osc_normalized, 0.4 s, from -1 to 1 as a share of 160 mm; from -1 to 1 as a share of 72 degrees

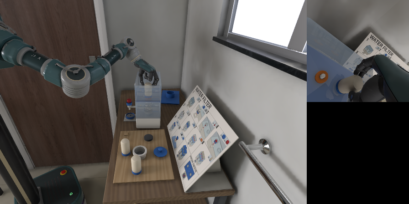R 628 -349 264, -7 -8 -99, 74 -68 0, 38, tips 15 21 125, 24 73 125, 7 74 126, -9 40 57, -22 41 52. Base. Camera 138 -1043 628, 53 70 -49, 80 -60 0

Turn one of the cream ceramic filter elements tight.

[-0.006, 0.005, -0.003, -0.001, 0.001, 0.629, 0.23, 0.008, 0.019, 0.000, 0.000, -0.012, 0.000, -0.005, -0.017, 0.000, 0.002, -0.008, 0.046, 0.001, -0.010, 0.035, 0.000, 0.000, 0.000]
